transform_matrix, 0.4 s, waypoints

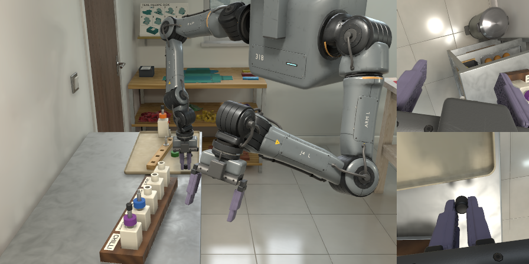R 161 -403 905, 0 1 -100, -83 56 1, 16. L 490 220 1142, 33 1 -94, 50 -85 17, 94. Camera 967 874 1640, -52 -77 -36, -82 57 -1
right matrix: -0.561 -0.827 -0.001 0.161 -0.827 0.561 0.007 -0.403 -0.005 0.005 -1.000 0.905; gripper: 0.016
left matrix: 0.801 0.499 0.331 0.490 0.526 -0.850 0.010 0.220 0.287 0.166 -0.944 1.142; gripper: 0.094

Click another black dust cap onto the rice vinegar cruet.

right matrix: -0.467 -0.884 -0.002 0.215 -0.884 0.467 0.000 -0.360 0.001 0.001 -1.000 0.986; gripper: 0.000
